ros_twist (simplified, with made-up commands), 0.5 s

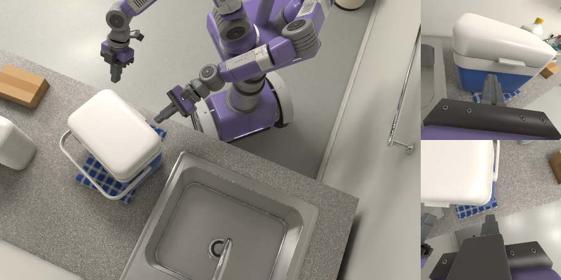R 83 -609 364, 33 -32 -89, -79 -60 -8, 0. L 258 -521 325, 19 -91 -37, -97 -23 9, 0. Camera 766 -605 1488, -30 17 -94, 37 93 5

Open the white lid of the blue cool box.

right_twist: {linear: {x: 0.096, y: 0.046, z: 0.002}, angular: {x: 0.06, y: 0.18, z: -0.32}}
right_gripper: {position: 0.000}
left_twist: {linear: {x: -0.084, y: -0.033, z: -0.011}, angular: {x: -0.18, y: -0.16, z: -0.39}}
left_gripper: {position: 0.000}
